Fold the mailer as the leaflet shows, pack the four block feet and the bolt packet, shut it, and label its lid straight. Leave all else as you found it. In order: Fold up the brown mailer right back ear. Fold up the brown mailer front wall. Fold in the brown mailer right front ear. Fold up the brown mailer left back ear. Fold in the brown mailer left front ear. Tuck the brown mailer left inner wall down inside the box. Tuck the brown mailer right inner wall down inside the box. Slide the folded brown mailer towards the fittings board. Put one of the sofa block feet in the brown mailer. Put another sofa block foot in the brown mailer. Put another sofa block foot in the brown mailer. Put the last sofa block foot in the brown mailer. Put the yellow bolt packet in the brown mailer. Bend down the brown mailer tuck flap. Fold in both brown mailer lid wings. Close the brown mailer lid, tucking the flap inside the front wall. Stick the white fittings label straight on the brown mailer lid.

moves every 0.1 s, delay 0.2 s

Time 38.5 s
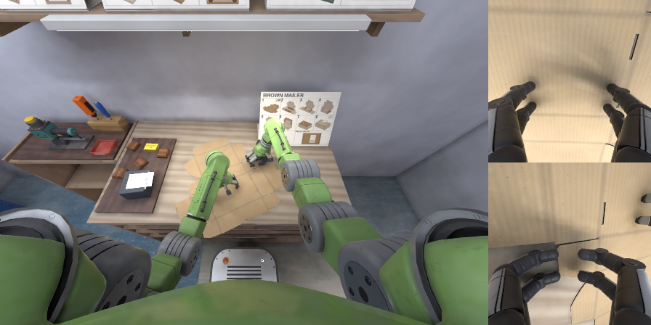C557 R514690372466593484417462460025t518478631i518519630m482519630r482478631e543610310 L475689332500600501410501456109t518564646i518439646m482437647r482565646e455632257 E500557

R496499498500499517500t500503500i500499500m500499500r500503499 Lt500496501m500501500
R495496497501499518500t500503499i500496498m500496498r500505497
R494493497501498518500t500504499i500495498m500494498r500507497 Lt500495501i500491499r500494502
R492490497500498516500r500504498
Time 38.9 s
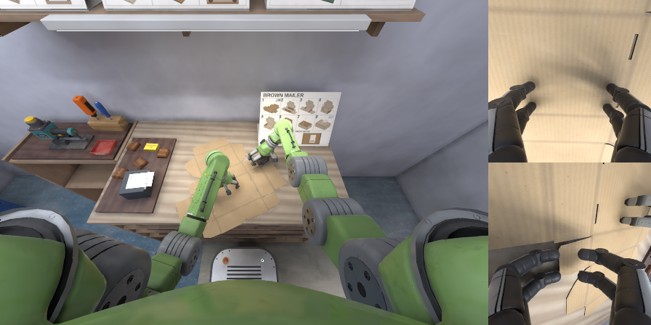C557 R514688372448583483427446459024t518479630i518519630m482519630r482479631e548609311 L475689332500600501410501456109t518564647i518439647m482437647r482565647e455632257 E500557

R489488496498499511500m500498499
R486489495497500506500t500502503i500504502m500505502r500496502 Li500490498r500494501
R483490493497500501500t500499504r500496502e494506488
R481491492497501497500t500497506 Lt500496500i500490498r500494501
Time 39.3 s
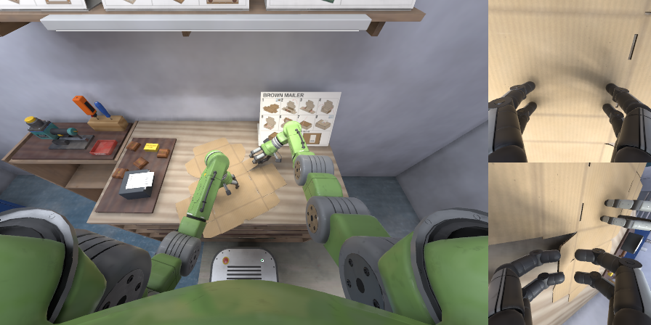C557 R513681371432571482441432456016t518482627i518515629m482514629r482485629e552608312 L475689332500600501410501456109t518563647i518439647m482437647r482564647e455632257 E500557

R479498490497501496500t500495507 Li500496499
R477506488497501495500t500494507 Li500505501r500493502
R471509485498501496500t500492508 L499516498i500507501m500500501
R465510482499501497500t500491508 L499517498i500506501
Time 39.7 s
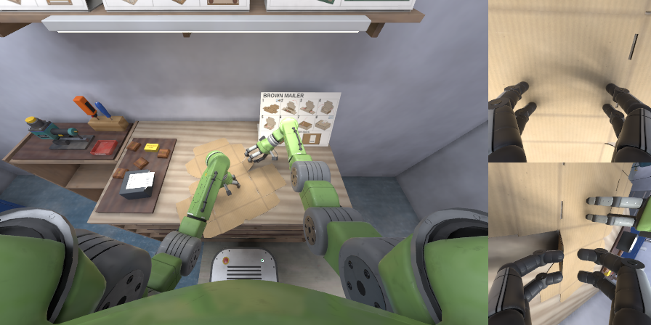C557 R507676368434572480439433459016t518486626i518519631m482519631r482482630e549611307 L475689332499600501410500456118t519563646i518430645m482437646r482564646e455632258 E500557

R467505488502501494500t500497502 L498517498t500495502i500505501
R470512488503501490500t500499500 Li500505501r500492502
R473519489504501487500t500501499
R476524491504501487500t500502498 Li500506502r500492502
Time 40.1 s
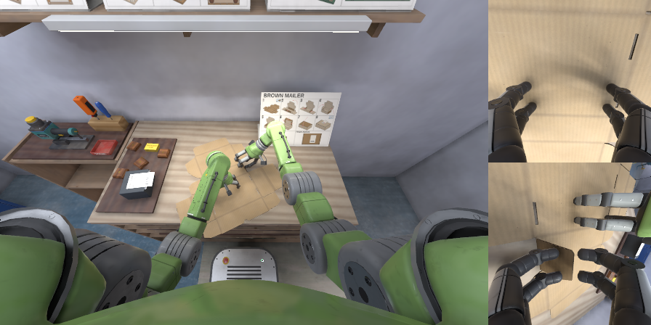C557 R495678361440578481432438460025t518478635i518519631m482519631r482481630e543615299 L476689332499600502410500456114t519564646i518434646m482437646r482564646e456632258 E500557

R485517496503501492500t500502498
R495507500501501497500t500502498 Lt499495502i500506502
Rt500501498
Rt500501498 Li500507502
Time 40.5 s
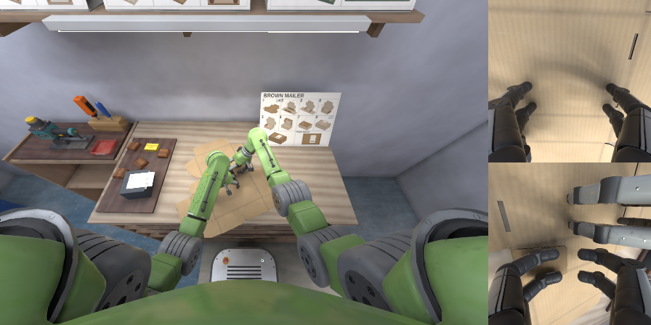C557 R486686357454588486423453458024t518479633i518519631m482519631r482481630e536619294 L476689332499600501410500456113t519563646i518435646m482437646r482564646e456632258 E500557

Rt500501499 Lm500499501
Lr500491502
R499503502 Lt499494501i500507501
R499505504 Li500508501m500498501
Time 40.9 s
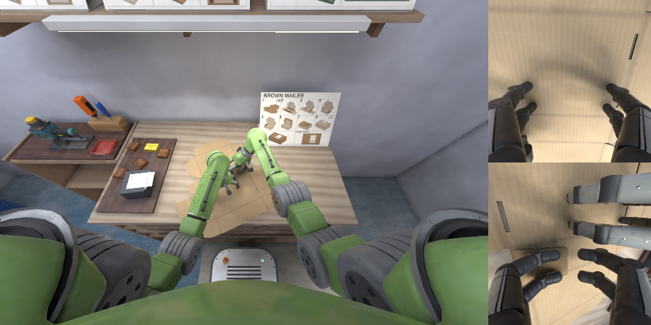C557 R486686357454588486422453458022t518481630i518519631m482519631r482481630e536619293 L476689332500600501410500456112t519564647i518435646m482438646r482564646e456632258 E500557

hold
Li500507502
hold
hold
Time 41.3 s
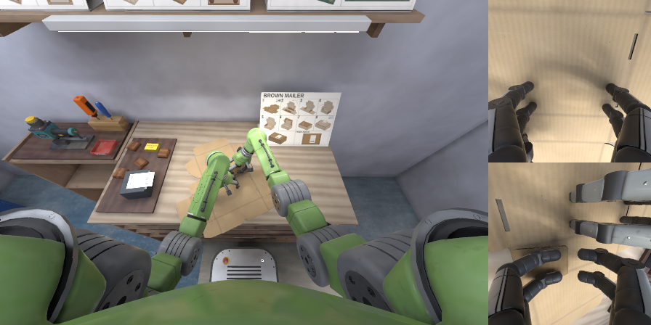C557 R486686357454588486422453458021t518481630i518519631m482519631r482481630e536618294 L476689332500600501410500456110t519563647i518437646m482437647r482563646e456632258 E500557

R510490508501500499500t500504501i500495500m500495500r500505500 Lr500491502
R522479514503500499500 Lm500498500
R531485516504500497500t500504500i500495500m500495500r500505500
R534498515504500495500t500503500i500495500m500495500r500505500 L499517498i500505501
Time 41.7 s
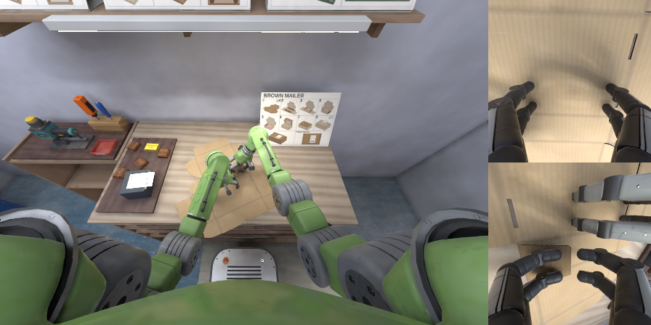C557 R489682359455588488422454457017t518483631i518517631m482517631r482483631e536618294 L476689332500600501410501456109t519563647i518438647m482437647r482563646e456632258 E500557

R524505512503500495500t500503500i500499500m500495500r500505500
R510505508502501496500t500497500m500501500r500505500 Lm500498499
R504505507503501495500m500502500r500505500
R503505507503500495500t500497500r500505500
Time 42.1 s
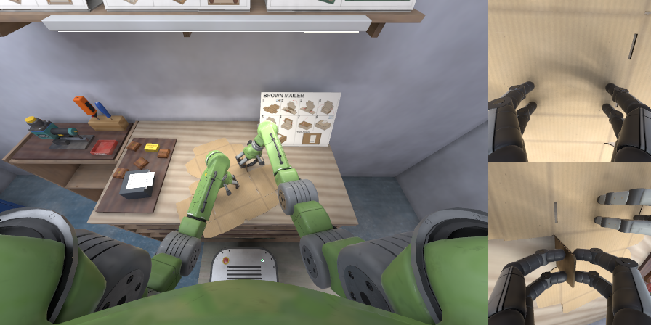C557 R500680364460591493419461455009t518487631i518513631m482511631r482489631e540617294 L475689332500600501410501456109t519563647i518438647m482437647r482563646e455632258 E500557

R504505506502500496500r500505500 L499517498t498495502r500491503
R504505506502501496500t500508496i500489494m500489494r500508494
R504505506503501496500t500504500i500497500m500497500r500502500
R503505506503501496500t500505501i500501501m500501501r500500501 Li500504502m500501500
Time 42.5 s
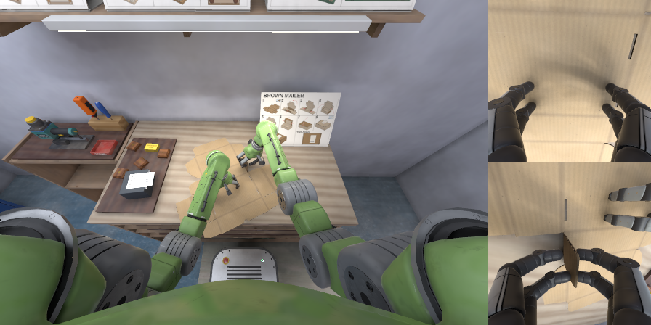C557 R503682367466594497417468455014t518484631i518514631m482514631r482495631e540617294 L476689332500600501410500456109t519563647i518438646m482436647r482564647e456632258 E500557

R501504505t500503502r500499501 Lt499494501r500490502
Rt500504500
Rt500505500 Li500503502r500490502
Rt500504500 Lr500490502
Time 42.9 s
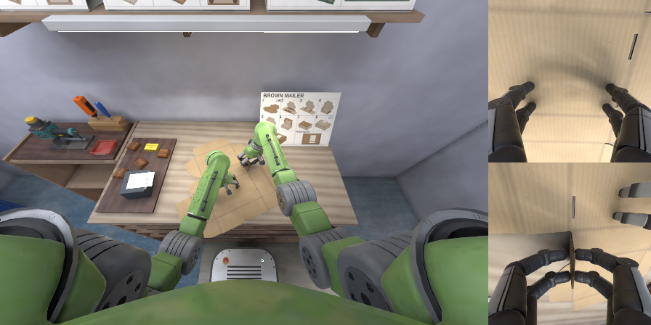C557 R504682368470595500415473455006t518491631i518513631m482513631r482494631e539618294 L476689332500600501410500456109t518563647i518438646m482436646r482563647e456632258 E500557

Rt500505496i500488494m500488494r500511493 Lt499495500
Rt500502500i500495500m500495500r500503500
Rt500499500i500499500m500499500r500500501 L499516498
Rt500506496i500490494m500491494r500511493 Li500503502
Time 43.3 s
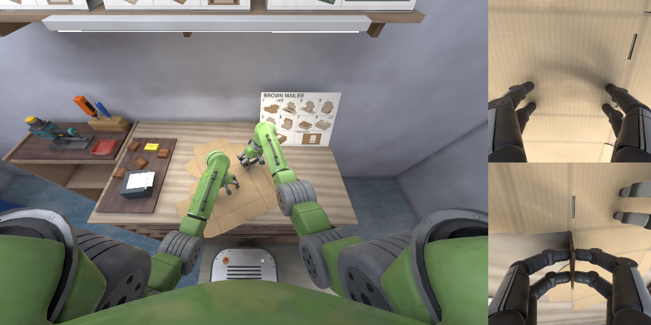C557 R504683368470595500415474455000t518496629i518511630m482510630r482495630e539618294 L476689332500600501410500456109t518562647i518438647m482437646r482563647e456632258 E500557

Rt500513490i500480485m500481486r500520484
Rt500516487i500475480m500476481r500525478 Lt500497501r500490502
Rt500515488i500476481
Rr500524479 Lt501497501
Rm500476482
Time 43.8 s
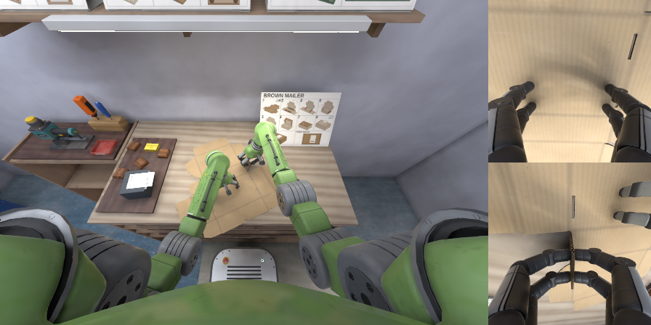C557 R504683368470595500415474455000t519497629i518511630m482510630r482495630e539618294 L476689332500600501410500456108t518562647i518438647m482437646r482563647e456632258 E500557

R500501502 Lt501498500i500502501
Rt500514489
hold
Lt501499501
hold
Lr500489502
L499512497499500500500t501499501i500501501
L499504497
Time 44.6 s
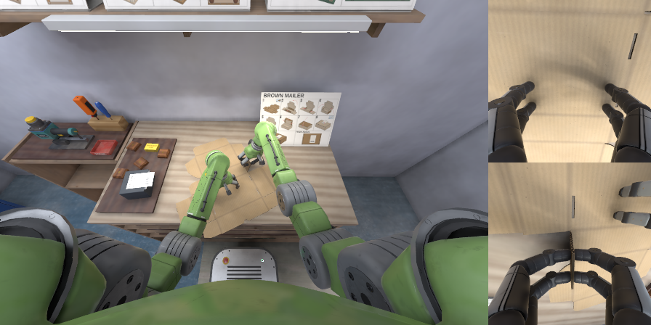C557 R504683368470595501415474455000t519497629i518511630m482510630r482495630e539618294 L476689332500600501410501456108t518562647i518438647m482437646r482563646e456632258 E500557

L499495498t501500500r500490502
L500487499500500500500t500501500
R502501497500500499500 L500486499500502500500t499502499i500500499r500502500
R505501495500502499500 L502493498500503500500i500499499r500508499
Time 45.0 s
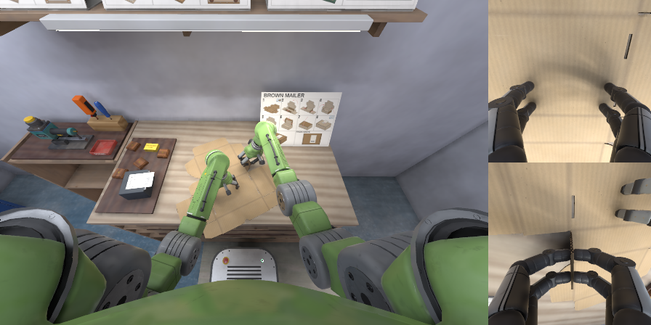C557 R504682368470595500415473455000t519496629i518510630m482510630r482496630e540618292 L476688330500600499410500456107t519561647i518438648m482437646r482556648e456631256 E500557

R509501493500504500500 L503499498500504500500r500509498
R513501491500506500500 L504501499500506500500
R516501490500508500500 L506501500500509500500r500503499
R518502488500510500500 L507501499500510500500e502504503
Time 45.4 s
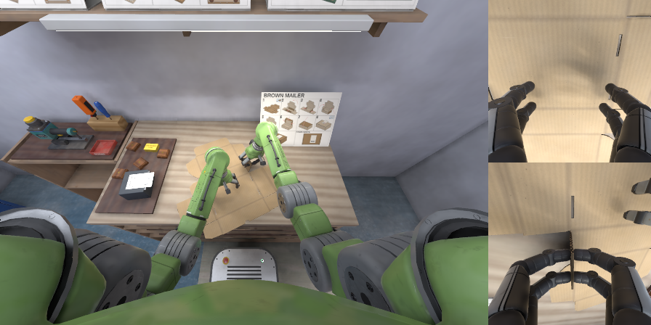C557 R506682366471596501413474458000t519496629i518510630m482510630r482496630e541619290 L476684330500600499408500460109t518563647i518438647m482437646r482560647e456630256 E500557

R518502487500511500500e508504480 L507501499500510500500e501505502
R518501486500511500500 L508501499500510500500
R518501486500510500500 L508501499500510500500
R516502486500509500500 L507502499500510500500
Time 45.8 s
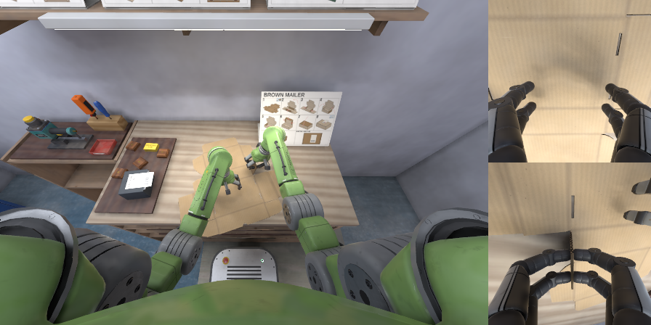C557 R514682362471596505408474471000t519496629i518510630m482510630r482496630e544621282 L479683330500600499404500473109t518563646i518438647m482437646r482563647e457631257 E500557

R514501488500508500500 L506502499500508499500
R511501490500507500500 L505502498500506499500
R508501492500505500500 L504501499500505500500
R505501494500503500500 L502501499501503500500
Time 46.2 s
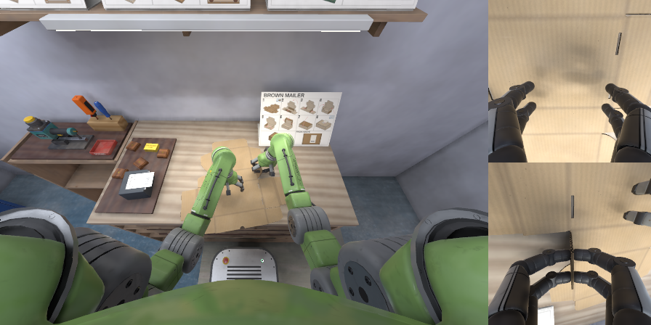C557 R521682356472596510405474484000t519496629i518510630m482510630r482496630e547624274 L482684330500600499401500487109t518563646i518438647m482437646r482563647e457631258 E500557

R502501497500502500500 L501501499501502500500
L500501499500501500500
hold
hold
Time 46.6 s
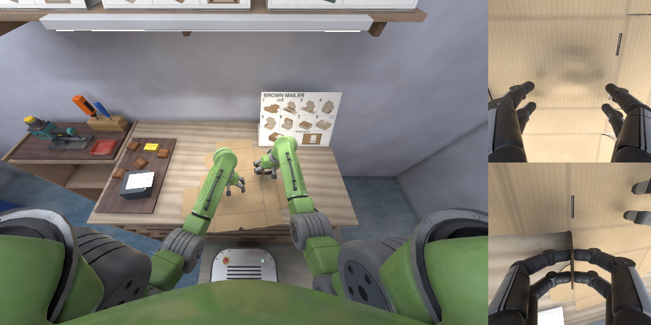C557 R524682354473596511404474489000t519496629i518510630m482510630r482496630e548624270 L483684330500600500400500493109t518563646i518438647m482437646r482563647e458631258 E500557

R500501499
hold
R500500497
R500500496
hold
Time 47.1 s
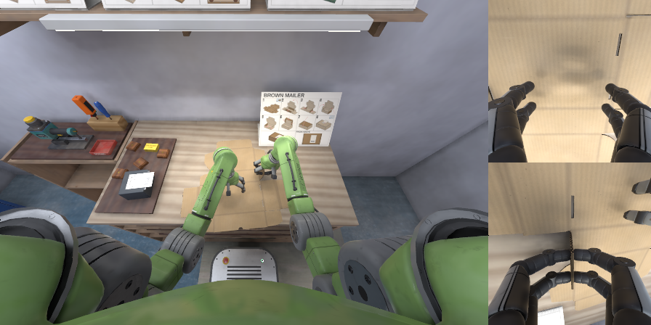C557 R524682354473596511404474489000t519496629i518510630m482510630r482496630e548624270 L483684330500600499400500493109t518563646i518438647m482437646r482563647e458631258 E500557

hold
hold
R500501500 L500501500
R501501502 L501501502 B498500501
R501500503 L501501504 B496500502
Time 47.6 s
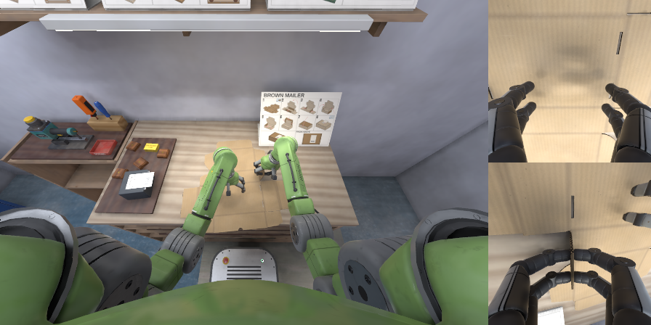C557 R524682353473596511404474489000t519496629i518510630m482510630r482496630e548625269 L483684330500600499400500493109t518563646i518438647m482437646r482563647e458631258 E500557

R502500504500501500500r500524478 L501501505 B494499502
R502500505 L501501506500501500500 B493499503
R503501507 L502501508 B491499504
R503500509500501500500 L503500510 B490499504
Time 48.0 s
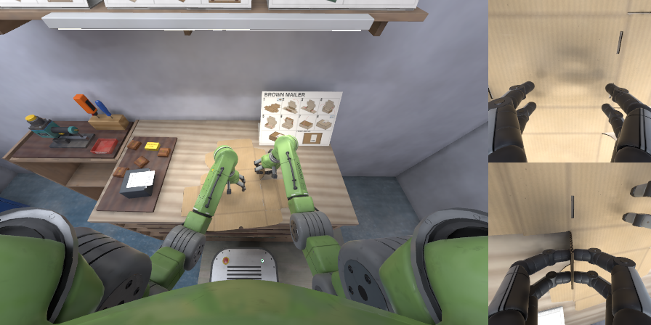C557 R524682355473596511404474490000t519496629i518510630m482510630r482496630e548624271 L484684332500600499400500493109t518563646i518438647m482437646r482563647e458631260 E500557

R504500510 L503501511500501500500 B488499505
R504500511501501500500 L503501512 B487499506
R504501511501502500500 L504500513501501500500 B486499506
R505500512 L504500514501502500500 B486499506
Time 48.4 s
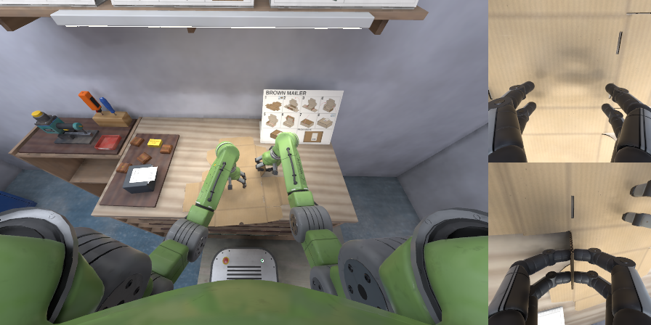C557 R526682359473596511404474491000t519496629i518510630m482510630r482496630e548623275 L485684337500600498400500495109t518563646i518438647m482437646r482563647e460630265 E500557

R505500513500501500500 L504501515 B485499507
R505500514500502500500 L504501516 B484498507
R505501514 L504501516501501500500 B484498507
R506500514501501500500 L505500516501502500500 B484499507
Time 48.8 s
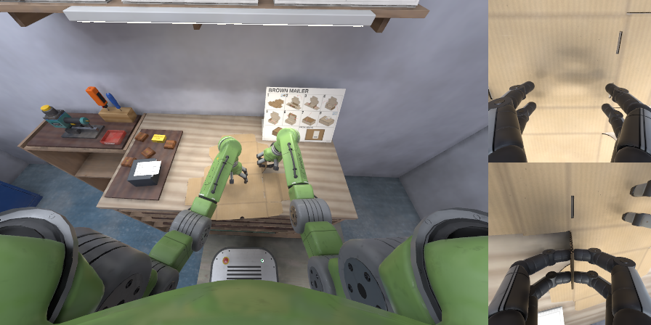C557 R528682366473596512404474493000t519496629i518510630m482510630r482496630e549622281 L487684344500600499400500497109t518563646i518438647m482437646r482563647e462629272 E500557

R506500513501501500500 L505500515 B484499507
R505500512500502499500 L504500515500501499500 B485498506
R504500512 L503500514 B486498506
R505500512501501500500 L504501513501501500500 B487499506
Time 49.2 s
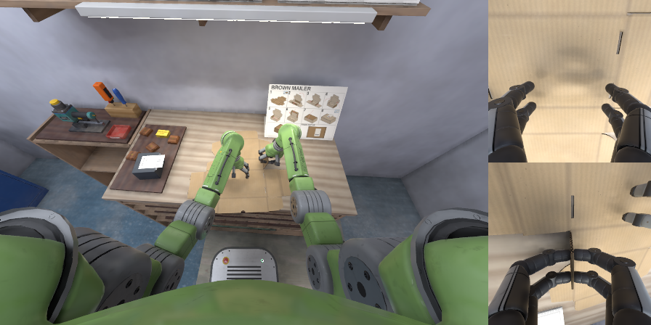C557 R530682372473596512404474495000t519496629i518510630m482510630r482496630e549620287 L489684351500600499400500499109t518563646i518438647m482437646r482563647e464627279 E500557

R507501513 L506501514501502500500 B488499505
R508503514500501501500 L508502515 B489499504
R510505515 L509504517 B490499504
R509506514499501500500 L509505515499501501500 B491499504
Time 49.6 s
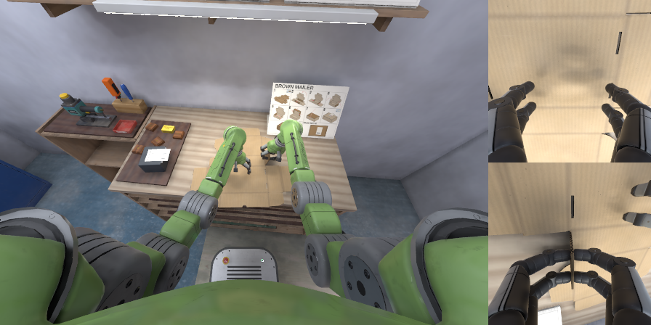C556 R536681381474596514403475496000t519496629i518510630m482510630r482496630e555617298 L494683361501600500400501501109t518563646i518438647m482437646r482563647e471624290 E500557

R506504511500501500500 L506503511 B493499504
R502501506 L502501507 B495499504
R499501504t500514490r500524477 L499501505 B497500503
hold
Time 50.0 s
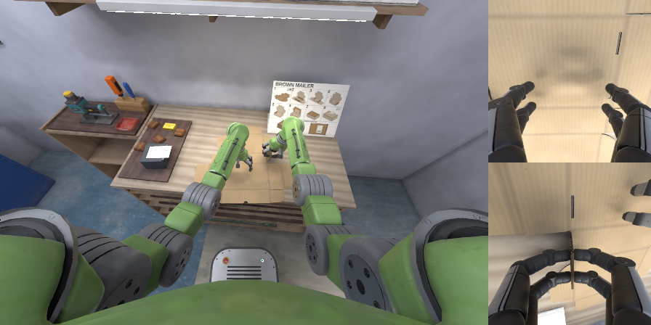C557 R536682384474595513404474498000t519496629i518510630m482510630r482496630e553615301 L494683364500600499400500502109t518563646i518438647m482437646r482563647e471621295 E500557

R499504506 L500504505
L501505506500500500500
hold
L502503503
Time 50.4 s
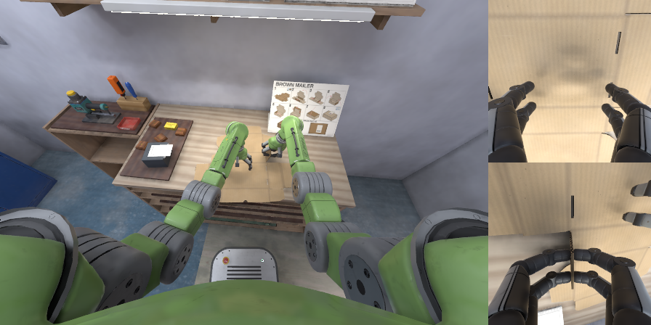C556 R536681386474596514403474498000t519496629i518510630m482510630r482496630e554614305 L494683367500600499400500502109t518563646i518438647m482437646r482563647e471620298 E500557

R502502502
hold
hold
R501503502
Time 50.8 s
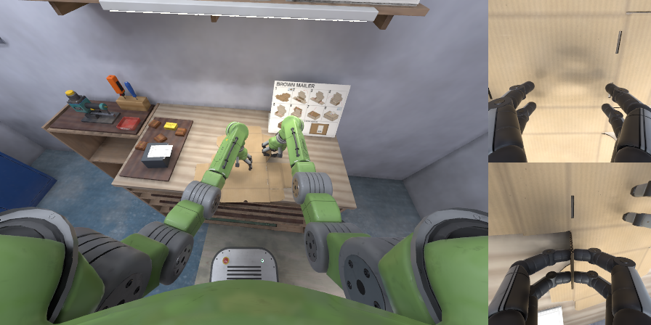C557 R537681385474596514403474498000t519496629i518510630m482510630r482496630e554614303 L494684366500600499400500502109t518563646i518438647m482437646r482563647e471620296 E500557

hold
R501503503t500513491i500477483m500477484r500524479
Rt500506496i500488493m500488493r500513491 L502507502500499500500
Rt500499500i500499500m500499500r500501500 L504513500500497500500
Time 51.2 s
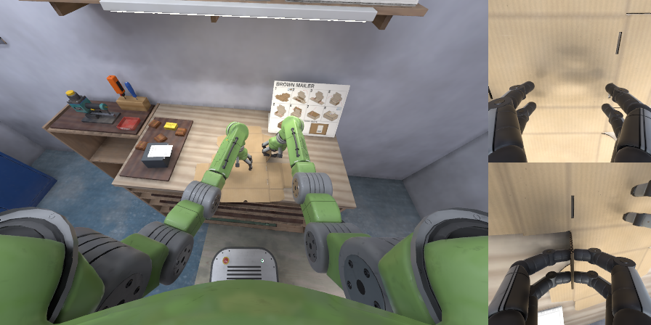C556 R536681385474596514403474498000t519496629i518510630m482510630r482496630e554614303 L494683366500600499400500502109t518563646i518438647m482437646r482563647e471620296 E500557

Ri500501500m500501500r500499500 L504516500
Rt500498500i500502500m500502500r500498500 L502515501501499500500
Rt500498500i500502500m500502500r500498500 L502511502
Rt500497499i500503499m500503499r500497499
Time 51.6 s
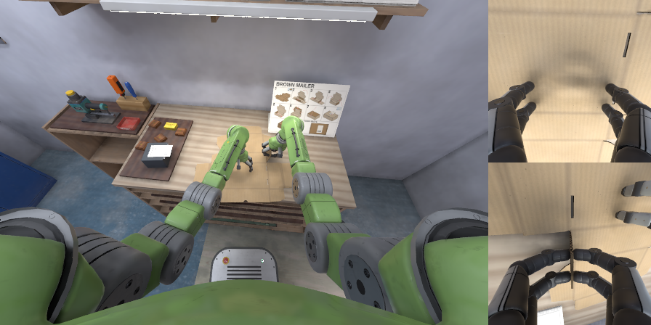C556 R537681385474596514403474498001t519495630i518512631m482511630r482494630e554614303 L495688365500600499400500499109t518563646i518438647m482437646r482563647e471621296 E500557

Rt500489501i500509500m500509500r500489500 L501506502
Rt500484501i500514500m500514500r500484500 Li500499500
Rt500481502i500517501m500517501r500481501
Rt500486500r500485500
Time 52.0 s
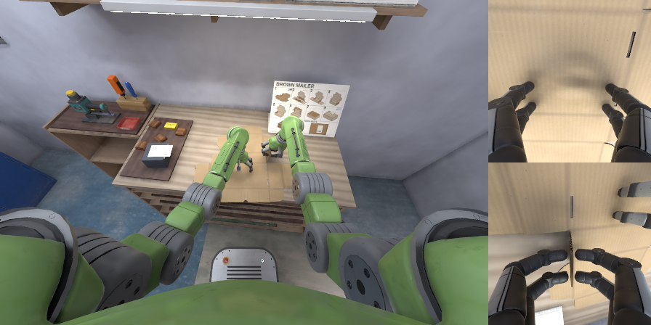C556 R537681386474596514403474498014t519487630i518517630m482517630r482488630e554614304 L495689366500600501400500499109t518563646i518438647m482437646r482563646e471622296 E500557

Ri500506500m500506500r500491500
R501504505i500501500m500501500
R502505507
hold
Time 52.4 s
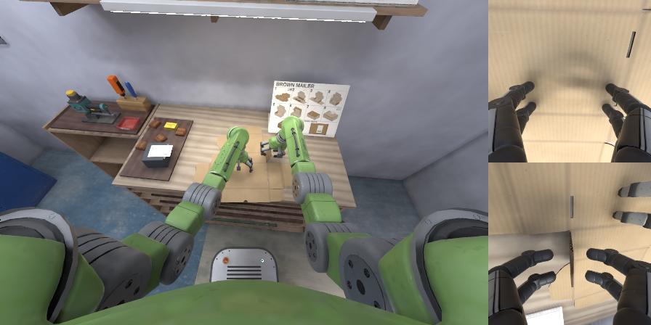C556 R537681386474596514403474498045t519470631i518531631m482531631r482471630e554614304 L495689366500600501400500499109t518563646i518438647m482437646r482563646e471622296 E500557

Li500498500r500500501
hold
Lr500499501
hold
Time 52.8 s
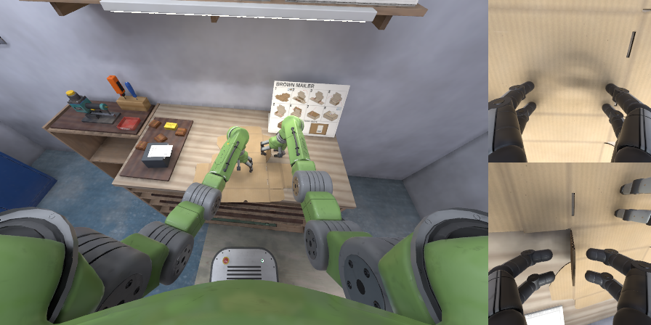C556 R537682387474596514403474498045t519470630i518530631m482530631r482470630e554614305 L495689366500600501400500499110t518563646i518437647m482437646r482563647e471622296 E500557

L501509502499500500500
L501511502
L501512502
hold
Li500499500
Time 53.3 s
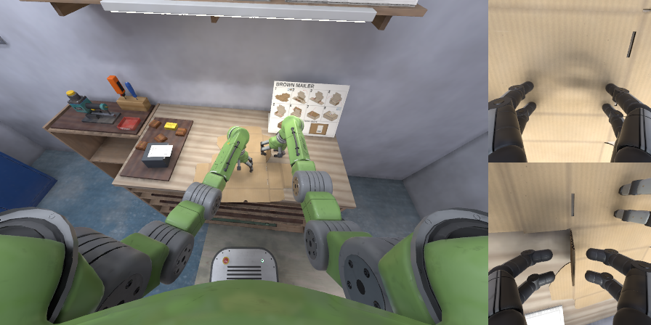C556 R537682387474596514403474498045t519470630i518530631m482530631r482470630e554614305 L495689366500600501400500499110t518563646i518437647m482437646r482564647e472622297 E500557

Li500499500
R500503506 Li500499500
R500495512499499500500 L500513502i500500501
R501485519498499499500 L500515502i500500501r500498500
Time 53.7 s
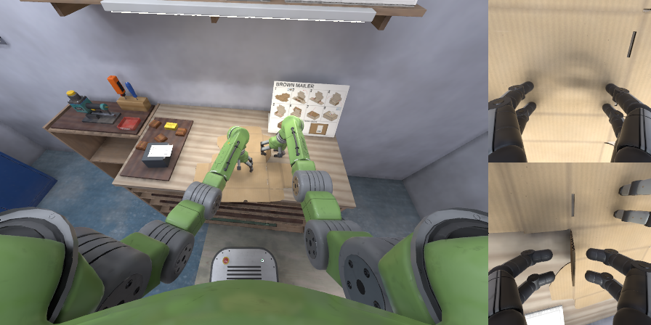C556 R537682387474596514403474498045t519470630i518530631m482530631r482470630e554614306 L495689366500600501400500499110t518563646i518437646m482437646r482564647e472621297 E500557

R501479524497499498500 L500517502i500500501m500501500
R500481521497497499500 L501519502i500501500
R494487499500491502500 L501521502r500497501
R488494473504484504500 L500522501
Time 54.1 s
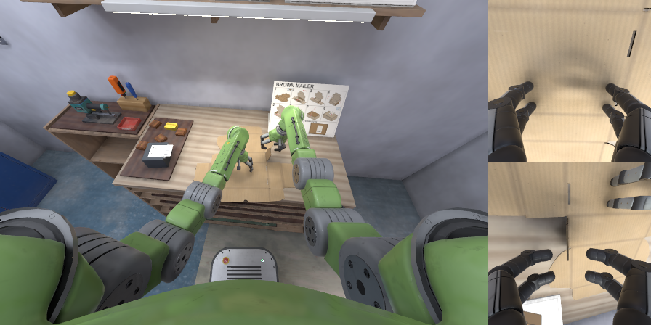C556 R537673394475596511403476497045t519470630i518530631m482530631r482470630e554607313 L495689367500600501400500499111t519563646i518436646m482437646r482564646e472621298 E500557

R484497459506480506500 L500523501t499499501
R483497457506478506500 Lr500495502
R485500460506478504500 Lt499498501i500500501m500500501
R486504463506479501500 L499524501r500494502
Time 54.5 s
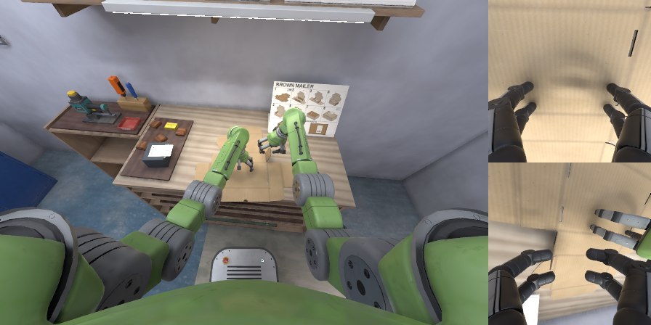C556 R531668380467594511408471472045t519470630i518530631m482530631r482470630e553612304 L495689368500600501400500499111t519564646i518437646m482437646r482565646e472621300 E500557

R488509466507478495500 L499525501
R491513469509478490500 Lt499497501i500501501m500500501r500493502
R493515470510479488500 Lt498497502i500501502
R493516470510479488500
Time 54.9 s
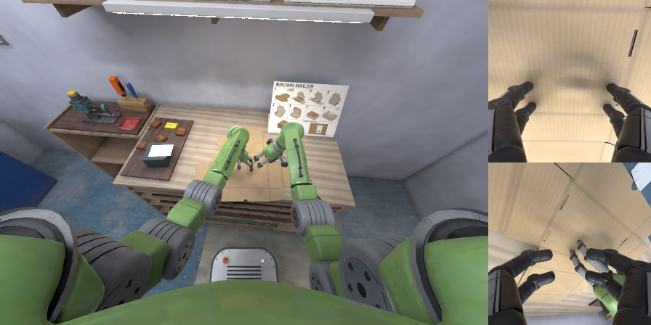C556 R525669363468594512422481441045t519470630i518530631m482530631r482470630e552620286 L495689369500600501400500499111t519564646i518436646m482437646r482565646e472621300 E500557

R493516471510479487500 Lr500493502
R494516471510480487500 Lm500501501r500493502
R491514471510480487500
R488513472510480487500
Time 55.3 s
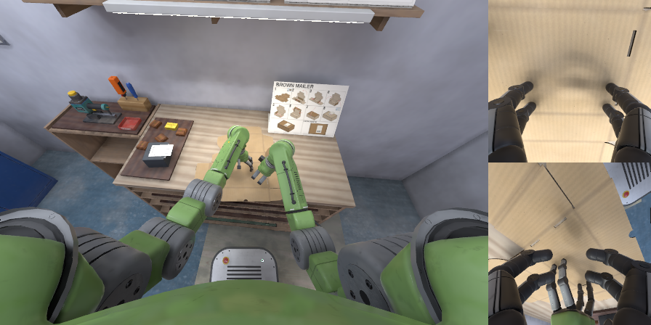C556 R522674348482596521443507418045t519470630i518530631m482530631r482470630e550627268 L495689369500600500400500499111t519563647i518436647m482436647r482564646e472621301 E500557

R486513472510480486500 Li500502502r500492502
R486513472510480486500
R488511474509481488500 Lt498498500i500502501r500494501
R490511477508483489500 Lt499495500i500507501m500507501r500492501
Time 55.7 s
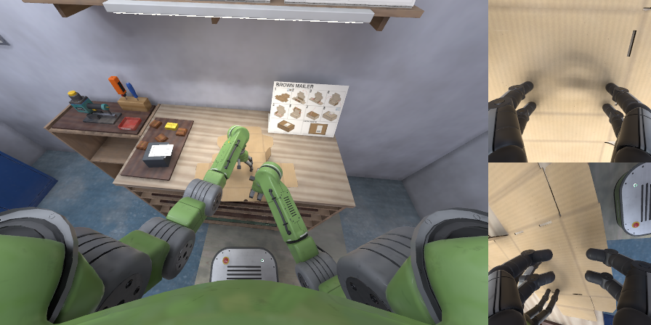C556 R517678334494594533475531408045t519470630i518530631m482530631r482470630e553631250 L495689369500600500400500499111t519563647i518436647m482436647r482564647e472620301 E500557

R493509486506489492500 L501526501t499492501i500513502m500513502r500487502
R496506495503495496500 Lt500490502i500515502m500514502r500485503
R499505501500498499500 Lt500492502i500511502m500511502r500487503
Lt499493501i500508501m500508501r500490502
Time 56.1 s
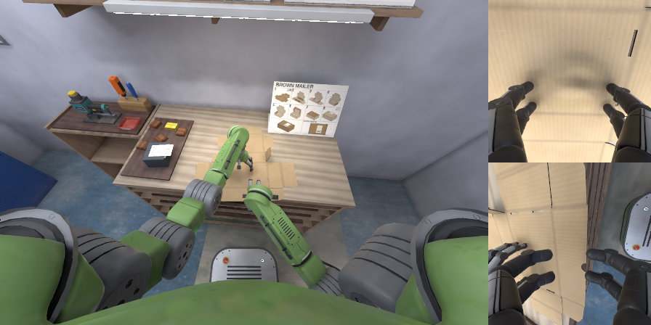C556 R513681324500590544500544410045t519470630i518530631m482530631r482470630e560632241 L495689369501600501400501499111t519564646i518437646m482437647r482565646e472621301 E500557

Lt499494501i500506501m500506501r500492502
Lt499495501i500505501m500504501r500493502
Lt499496501i500504501m500503501r500494501
Li500503501r500495501
Lm500502501
R501504505 Lt499497501i500502501
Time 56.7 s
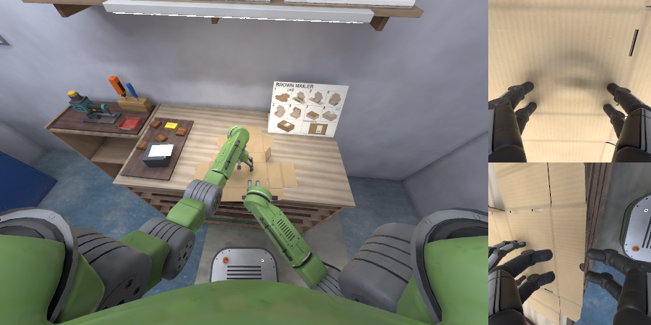C556 R513681324500590544501544410045t519470630i518530631m482530631r482470630e561632240 L495689369500600501400500500112t519565646i518437646m482437646r482565645e472621301 E500557

Lr500496501
Lm500501501
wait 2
R501515503504500500500 Li500501501
R502528502508500500500
R502532500510500500500
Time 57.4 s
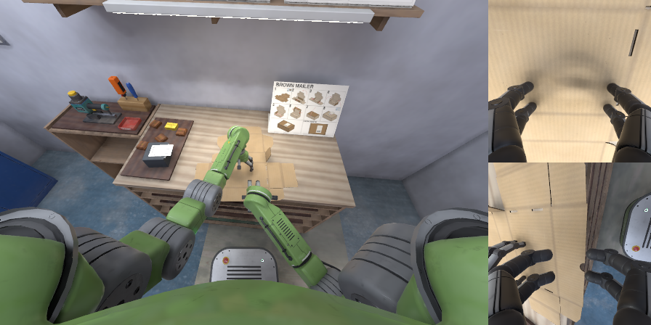C556 R513681324500590544501544410045t519470630i518530631m482530631r482470630e561632240 L495689369500600501400500500112t519565646i518437646m482437646r482565645e472621301 E500557

R502529502511500500500 Lr500497501
R502519514512499500500
R501507524512499501500
R501494519510500501500
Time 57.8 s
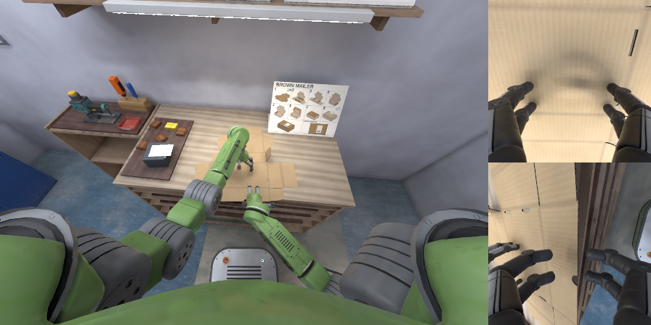C556 R513692324500583556501556417045t519470630i518530631m482530631r482470630e566634237 L495689369500600501400500500112t519564646i518437646m482437646r482565645e472621301 E500557

R501483510509500500500
R501477508511500500500
R501475511513500500500
R502476516512500500500i500497499m500497499
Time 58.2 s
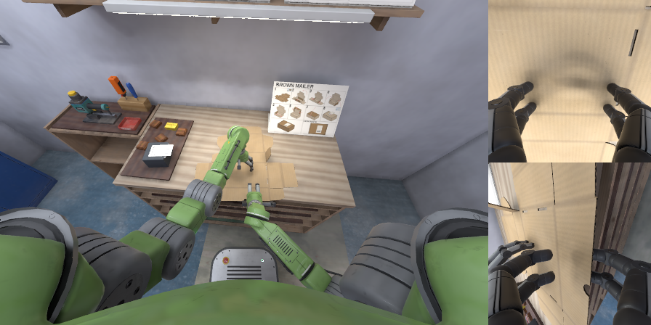C556 R513688330499572569501569428045t519470630i518531631m482531631r482470630e567635236 L495689369500600501400500499112t519564646i518437646m482437646r482565645e472621301 E500557

R503479521508500500500i500495498
R505484525502500500500m500495498
R507488529496500500500i500494498m500494498 L499526500
R512495534490500500500
